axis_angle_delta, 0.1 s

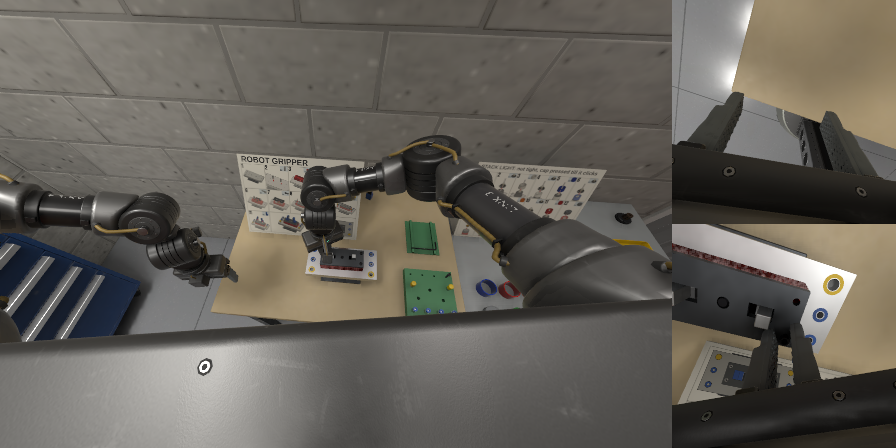R 424 14 114, 1 0 -100, -35 93 -1, 14. L 336 317 151, 0 0 -100, 0 -100 0, 76. Base. Camera 118 -4 794, 51 -3 -86, -6 -100 0

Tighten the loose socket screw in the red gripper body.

right position: 0.1 0.0 0.0; rotation: 0.00 0.00 1.00 16.5
left position: 0.0 0.0 0.0
base: 0.0 0.0 0.0
